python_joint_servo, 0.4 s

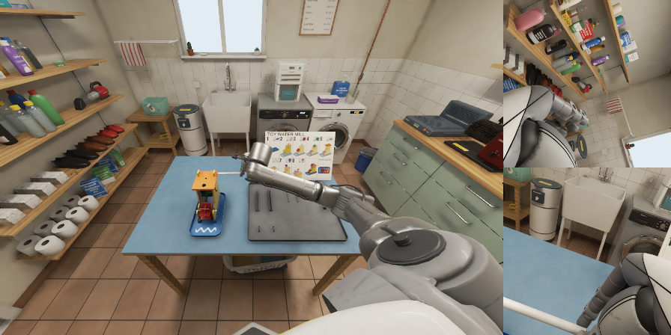R joints 31 44 -37 109 22 -77 84, 690 -255 1031, 15 29 -95, 89 -46 0, 0, tips 16 38 135, 18 60 136, 7 48 70, -11 45 62. L joints 36 135 -53 135 -55 -30 -81, 508 352 1469, 69 -71 16, -72 -64 26, 104, tips 9 10 133, 25 -112 135, 6 -113 135, -11 -113 131. Torso joints 871. Base. Head -26 41. Camera 130 -36 1578, 68 -33 -65, -43 -90 0
right.servo_j([0.549, 0.763, -0.649, 1.895, 0.382, -1.348, 1.472])
right.gripper.move(0.000)
right.move_thumb(0.016, 0.038, 0.135)
right.move_index(0.018, 0.060, 0.136)
right.move_middle(0.007, 0.048, 0.070)
right.move_ring(-0.011, 0.045, 0.062)
left.servo_j([0.624, 2.351, -0.924, 2.355, -0.958, -0.517, -1.410])
left.gripper.move(0.104)
left.move_thumb(0.009, 0.010, 0.133)
left.move_index(0.025, -0.112, 0.135)
left.move_middle(0.006, -0.113, 0.135)
left.move_ring(-0.011, -0.113, 0.131)
torso.move(0.871)
base.move(0.000, 0.000, 0.000)
head.move(-0.448, 0.710)

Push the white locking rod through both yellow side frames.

right.servo_j([0.568, 0.729, -0.663, 1.874, 0.353, -1.375, 1.499])
right.move_thumb(0.017, 0.047, 0.132)
right.move_index(0.019, 0.052, 0.133)
head.move(-0.445, 0.711)
